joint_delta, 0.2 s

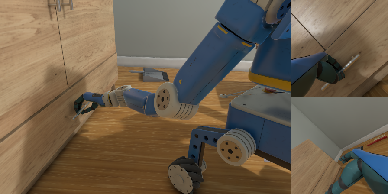R joints -22 36 19 121 -93 29 -131, 490 -347 332, 57 82 -6, 81 -57 -11, 96, tips 15 -12 123, 21 106 124, 4 106 125. L joints 26 13 -15 56 -58 -48 91, 715 331 67, 47 36 -81, -64 -49 -59, 3, tips 17 -45 123, 21 -63 126, 4 -63 126. Torso joints 56. Base. Camera -113 720 519, 67 -62 -40, -68 -73 -1

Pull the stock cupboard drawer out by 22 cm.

R499499501500503500497500 L447487492589500464466497t502479489i499521492m500511495 B500500500
